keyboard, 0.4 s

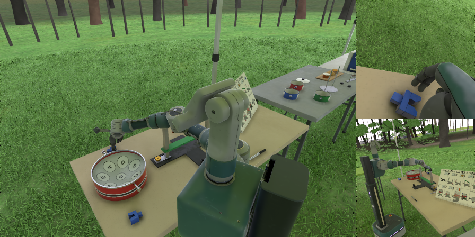R -389 783 979, -19 98 -6, -27 1 96, 59, tips 15 9 125, 24 85 126, 6 82 125, -10 41 66, -22 39 60. Base. Camera 822, -1 52 85, 100 1 0

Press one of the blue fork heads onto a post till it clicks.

> f12 x13 thumb 0 4 0 index 0 -5 0 middle 0 -6 0
